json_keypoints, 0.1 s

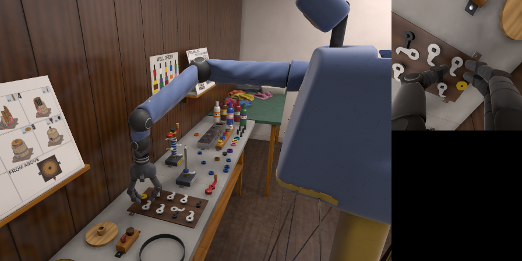R 675 300 68, 2 0 -100, 81 59 1, 34, tips 0 -29 176, 15 28 178, -15 27 178. Base. Camera 10 971 736, 48 -80 -36, -86 -51 -1
{"arm": {"points": [673.0, 299.5, 188.5, 653.2, 283.9, 68.1, 696.6, 315.3, 68.8], "thumb": [0.0, -28.7, 176.2], "index": [15.2, 27.6, 177.9], "middle": [-15.2, 27.1, 177.9]}, "base": [0.0, 0.0, 0.000]}

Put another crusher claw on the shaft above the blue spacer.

{"arm": {"points": [673.1, 299.3, 186.9, 653.0, 283.7, 66.6, 695.6, 316.2, 67.2], "thumb": [0.0, -28.4, 176.3], "index": [15.2, 28.1, 177.9], "middle": [-15.2, 27.7, 177.9]}}
